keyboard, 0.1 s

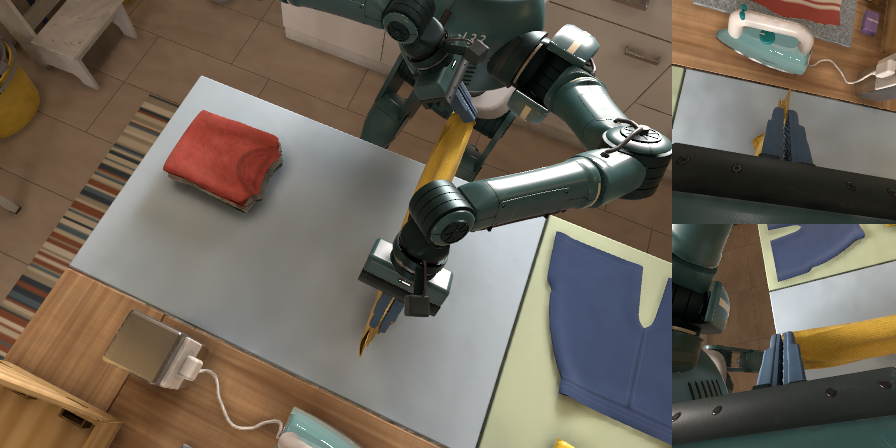R 242 682 480, 60 75 -27, -42 0 -91, 2. L 81 688 126, -26 85 -45, -90 -5 43, 4. Base. Camera 978, 2 93 37, 100 -2 0

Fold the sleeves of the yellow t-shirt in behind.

R> a9 f9 w5 x2 L> a9 f9 w4 i1 x1
